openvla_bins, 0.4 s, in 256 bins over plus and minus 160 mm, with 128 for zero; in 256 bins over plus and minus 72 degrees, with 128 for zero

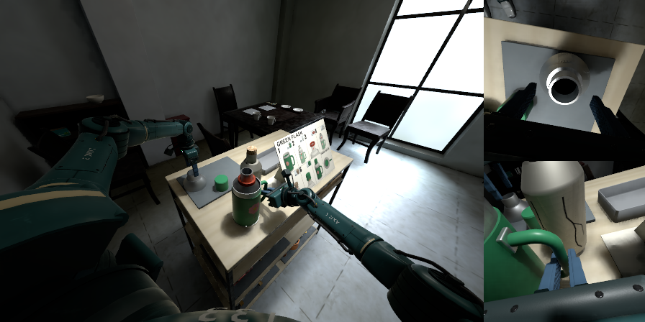R 95 128 687, -56 2 83, 77 -36 52, 13. L -238 36 772, 0 82 58, -58 -47 66, 88. Base. Head 33 35. Camera 1447, 0 -82 -58

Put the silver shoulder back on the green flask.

128 128 128 128 128 128 1 128 131 131 128 128 128 204 128 128 128 128 128
